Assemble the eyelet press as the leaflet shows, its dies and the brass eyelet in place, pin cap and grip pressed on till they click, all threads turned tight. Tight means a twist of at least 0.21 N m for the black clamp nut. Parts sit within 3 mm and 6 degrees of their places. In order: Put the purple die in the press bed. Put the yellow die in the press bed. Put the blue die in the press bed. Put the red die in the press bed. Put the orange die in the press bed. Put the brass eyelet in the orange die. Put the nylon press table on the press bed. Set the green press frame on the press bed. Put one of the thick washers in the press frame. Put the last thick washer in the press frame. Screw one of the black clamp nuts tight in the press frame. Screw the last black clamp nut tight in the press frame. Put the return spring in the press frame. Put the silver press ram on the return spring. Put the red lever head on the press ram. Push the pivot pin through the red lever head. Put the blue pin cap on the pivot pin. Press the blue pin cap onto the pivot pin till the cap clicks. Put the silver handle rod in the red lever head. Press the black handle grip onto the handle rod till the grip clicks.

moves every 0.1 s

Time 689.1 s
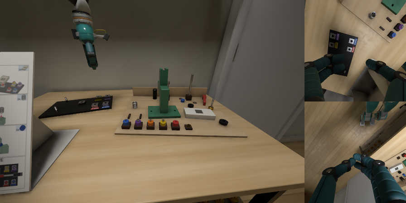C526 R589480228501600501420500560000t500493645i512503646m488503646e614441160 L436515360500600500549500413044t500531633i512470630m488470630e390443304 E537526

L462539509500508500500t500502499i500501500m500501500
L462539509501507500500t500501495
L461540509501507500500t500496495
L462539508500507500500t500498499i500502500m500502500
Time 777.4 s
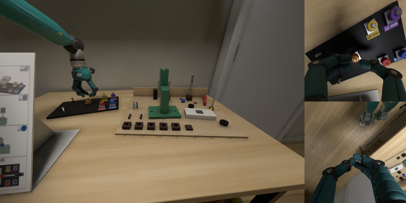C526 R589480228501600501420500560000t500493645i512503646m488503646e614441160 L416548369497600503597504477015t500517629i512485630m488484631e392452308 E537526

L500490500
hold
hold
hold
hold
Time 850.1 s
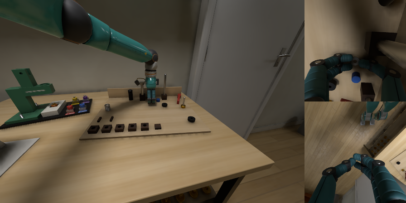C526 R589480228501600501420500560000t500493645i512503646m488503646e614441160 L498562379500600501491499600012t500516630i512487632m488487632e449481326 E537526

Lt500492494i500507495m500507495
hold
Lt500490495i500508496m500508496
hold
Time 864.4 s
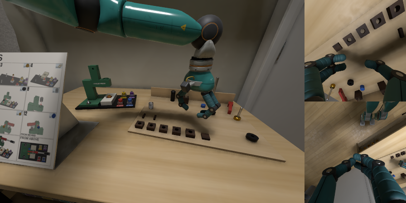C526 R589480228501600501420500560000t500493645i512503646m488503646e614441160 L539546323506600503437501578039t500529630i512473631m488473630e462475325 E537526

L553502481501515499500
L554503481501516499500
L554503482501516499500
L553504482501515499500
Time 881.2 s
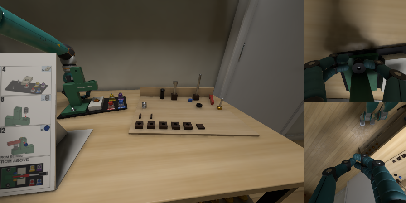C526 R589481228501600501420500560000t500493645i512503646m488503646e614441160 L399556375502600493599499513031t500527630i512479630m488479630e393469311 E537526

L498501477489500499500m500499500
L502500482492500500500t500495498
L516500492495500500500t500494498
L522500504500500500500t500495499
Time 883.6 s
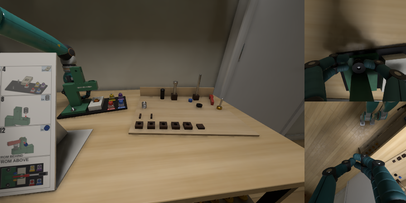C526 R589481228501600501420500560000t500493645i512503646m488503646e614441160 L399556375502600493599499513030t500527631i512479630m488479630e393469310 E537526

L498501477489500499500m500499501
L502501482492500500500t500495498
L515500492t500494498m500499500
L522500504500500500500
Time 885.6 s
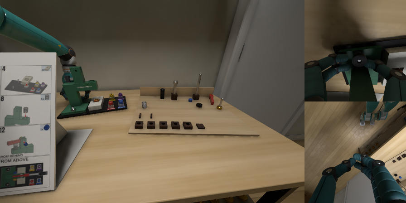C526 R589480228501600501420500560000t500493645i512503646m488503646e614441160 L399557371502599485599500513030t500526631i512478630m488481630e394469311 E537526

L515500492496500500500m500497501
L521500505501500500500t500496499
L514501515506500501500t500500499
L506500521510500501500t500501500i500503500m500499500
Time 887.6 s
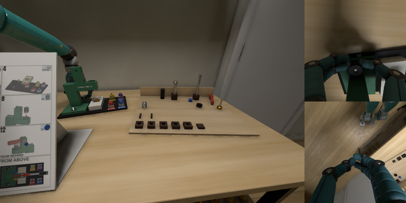C526 R589480228501600501420500560000t500493645i512503646m488503646e614441160 L399557378500600498599500513027t500523629i512480630m488477631e394469311 E537526

L492500487494500499500i500499500m500503499
L500500480491500499500m500501500
L498501476489500500500m500499500
L502500482491500500500t500495499
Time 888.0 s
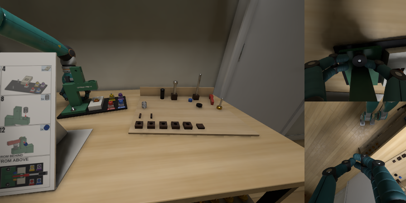C526 R589480228501600501420500560000t500493645i512503646m488503646e614441160 L399557371502599485599500513031t500527630i512479630m488479630e393469311 E537526

L516500493
L522501504501500500500t500495499
L514501514506500501500t500499500
L506500521510501500500t500501500
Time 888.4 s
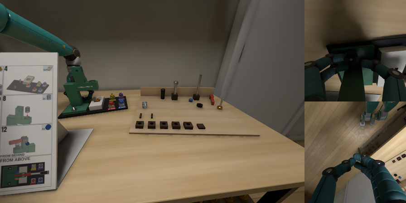C526 R589480228501600501420500560000t500493645i512503646m488503646e614441160 L404557373501599489599501513030t500521629i512471632m488478631e395469312 E537526

L501500523511501500500i500507499
L493500518509501500500i500509498
L482501508i500505499m500506499
L480501495499500500500i500501500m500507498
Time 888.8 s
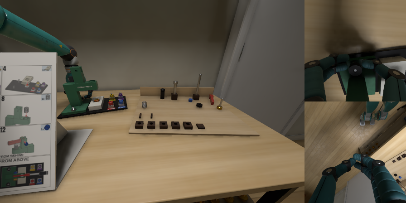C526 R589480228501600501420500560000t500493645i512503646m488503646e614441160 L399557378500600498599500512027t500523629i512480630m488477631e394469311 E537526

L491500486494500500500i500499500m500503499
L500500481490500499500m500501500
L498501477489500499500
L502501482491500500500t500495498i500499500m500499500
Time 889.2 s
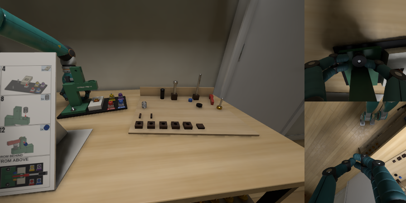C526 R589480228500600501420500560000t500493645i512503646m488503646e614441160 L399557371502599486599500513031t500527631i512479631m488479631e393470311 E537526

L515501491t500494498
L521501504501500500500t500495498
L514500514506500501500t500499500
L506499521510500501500t500501500
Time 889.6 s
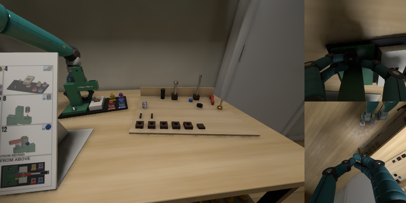C526 R589480227501600501420500560000t500493645i512503646m488503646e614441160 L404557373500599488599501514030t500521629i512470633m488478630e395470312 E537526

L501500525511501500500i500508498
L492501518508501500500i500510497
L481500510m500505499
L480500497499501500500i500501500m500507499
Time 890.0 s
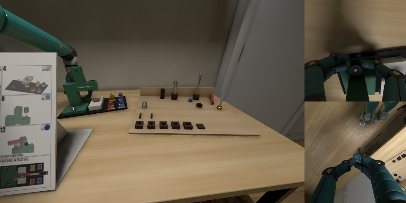C526 R589480228501600501420500560000t500493645i512503646m488503646e614441160 L399557378500600497599500513027t500523629i512480630m488477631e394470311 E537526

L492500487494500499500m500503500
L502500485493496499500i500498501m500501500
L504501490496490500500
L503500495498485501500t500496499i500499500
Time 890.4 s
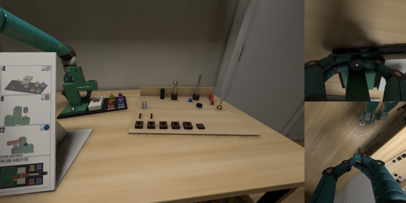C526 R589480228501600501420500560000t500493645i512503646m488503646e614441160 L400557374502600491597500523030t500526630i512478631m488479631e394470311 E537526

L504499498500483501500
L504500499500486500500t500496499
L501500500500493500500t500497499
hold
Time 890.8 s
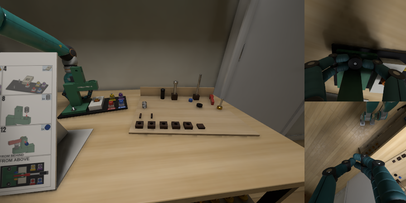C526 R589480228501600501420500560000t500493645i512503646m488503646e614441160 L401557374503600491593500538027t500523630i512478631m488478631e393469311 E537526

hold
Lt500500499i500505500m500505500
Lt500501500
Li500505500m500505500
Li500505500m500505500
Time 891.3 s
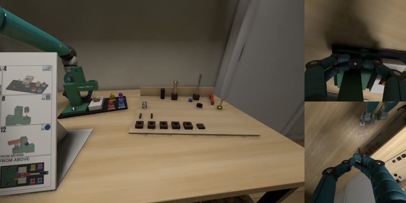C526 R589480228501600501420500560000t500493645i512503646m488503646e614441160 L401557374503600491593500538024t500524629i512482631m488482631e394469311 E537526

Li500502500m500500499
L501500500t500493497i500504498m500505498
Lt500486493i500509495m500509495
Lt500482490i500513492m500514492
Lm500513493
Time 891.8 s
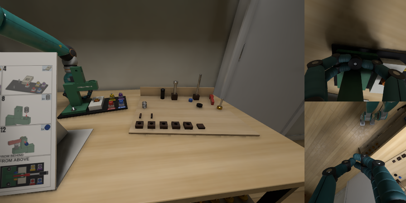C526 R589480228501600501420500560000t500493645i512503646m488503646e614441160 L401557374503600491593500538020t500521628i512484630m488484630e393469311 E537526

Lt500484492i500514493m500514493
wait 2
Lm500514493
L500499500500501500500
L500499500500504500500
L499498501500508500500
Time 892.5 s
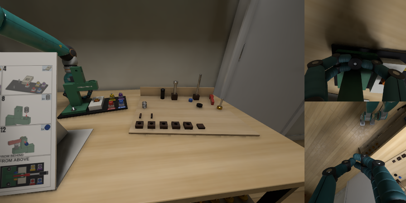C526 R589480228501600501420500560000t500493645i512503646m488503646e614441160 L401557374503600491593500536019t500520629i512484630m488484630e394469311 E537526

L499498501500511500500
L499498501500511500500
L500498501500511500500
L500499501500511500500e503497502
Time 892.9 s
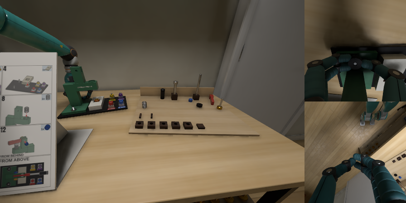C526 R589480228501600501420500560000t500493645i512503646m488503646e614441160 L401557374502600490598500521019t500521629i512484630m488485630e394470311 E537526

L500499501500511499500
R500500500 L500498501500511499500
L500498501500511500500
L500498502501511500500
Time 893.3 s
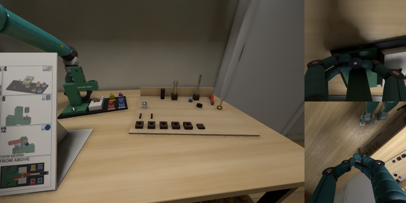C526 R589480227501600501420500560000t500493645i512503646m488503646e614441160 L401557374501599490600500505018t500520629i512483630m488486630e395469312 E537526

L500498502501511500500
L500498502500511500500
L500498503500511500500
L501498503500511499500t500484491i500515492m500510494
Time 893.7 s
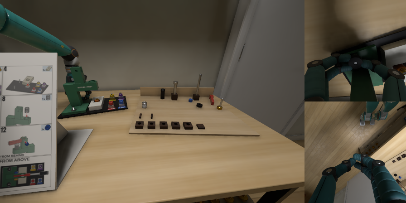C526 R589480227501600501420500560000t500493645i512503646m488503646e614441160 L401557374499600490599500490018t500520629i512483631m488487630e394469312 E537526

L501498503501511499500
L501499503501510500500
L501498503500508500500
L501498503500506500500
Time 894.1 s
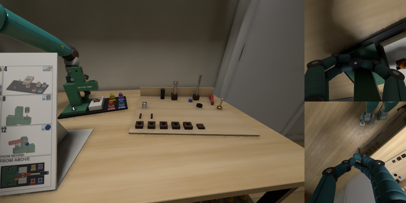C526 R589480227501600501420500560000t500493645i512503646m488503646e614441160 L401557374498600491597500477018t500520629i512483631m488488630e394469312 E537526

L501498503500505500500
L501498503500505500500
L501498503500505499500
L502498503501504499500
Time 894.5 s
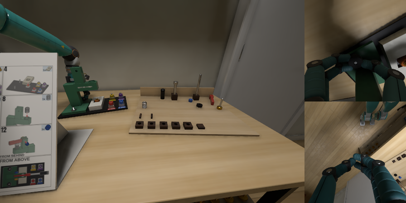C526 R589480227501600501420500560000t500493645i512503646m488503646e614441160 L401557374497599490596500471017t500520629i512482631m488488630e394469312 E537526

L502498503501503500500i500517491m500508495
L502498504500502500500
hold
hold
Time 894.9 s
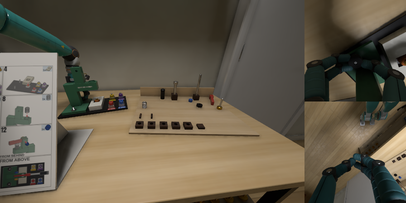C526 R589480227501600501420500560000t500493645i512503646m488503646e614441160 L401557374497599490595500470017t500520629i512482631m488488630e394469312 E537526

L500500500500500500500
hold
hold
hold
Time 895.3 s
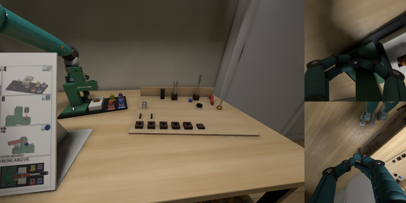C526 R589480227501600501420500560000t500493645i512503646m488503646e614441160 L401557373497600491596500471017t500520629i512482631m488489630e394469311 E537526

L500500500500500500500
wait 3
Lt500485492m500507496
Lt500493496i500509496m500503498
Lt500501500i500501500m500499500
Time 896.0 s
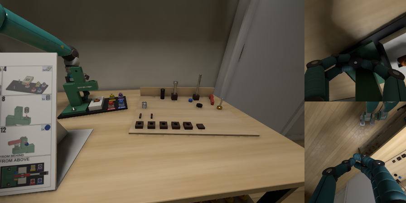C526 R589480227501600501420500560000t500493645i512503646m488503646e614441160 L401557373497600491596500471018t500520629i512482631m488488630e394469311 E537526

Lt500502500i500499500m500498500
Lt500502500i500498500m500497500
Lt500503500i500497500m500496500
Lt500505501i500495500m500491500
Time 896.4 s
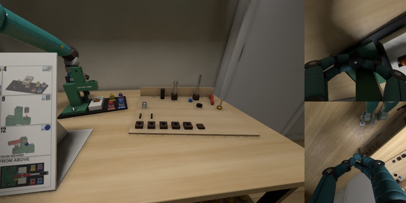C526 R589480227501600501420500560000t500493645i512503646m488503646e614441160 L401557373497600491596500471024t500524629i512479631m488485630e394469311 E537526

Lt500504500
Lt500500501i500498499
Lt500498500
hold
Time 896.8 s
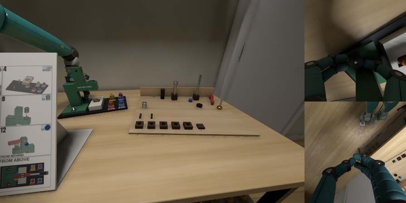C526 R589480227501600501420500560000t500493645i512503646m488503646e614441160 L401557373497600491596500471031t500525630i512477630m488478630e394469311 E537526

L500499501500496500500t500502500i500497500m500496501
L501497503500490500500
L502496504501489500500
Li500499500
